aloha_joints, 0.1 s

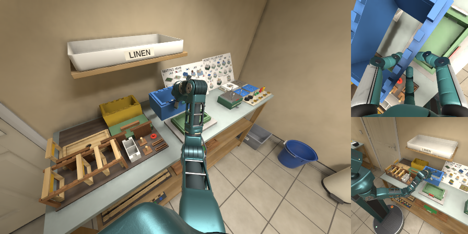R joints -50 56 95 30 -88 151, 418 517 1051, 20 43 -88, 6 -90 -42, 32, tips 0 -23 155, 21 12 154, -22 13 154. Torso joints 541. Base. Head 55 42. Camera 79 69 1443, 43 61 -67, 82 -57 0
[-0.874, 0.978, 1.652, 0.521, -1.544, 2.642, 0.21, 0.000, -0.023, 0.155, 0.021, 0.012, 0.154, -0.022, 0.013, 0.154, 0.541, 0.000, 0.000, 0.000, 0.959, 0.732]

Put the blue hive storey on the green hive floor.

[-0.773, 0.955, 1.672, 0.604, -1.579, 2.595, 0.11, 0.000, -0.011, 0.150, 0.016, 0.009, 0.152, -0.017, 0.010, 0.152, 0.541, 0.000, 0.000, -0.001, 0.959, 0.732]
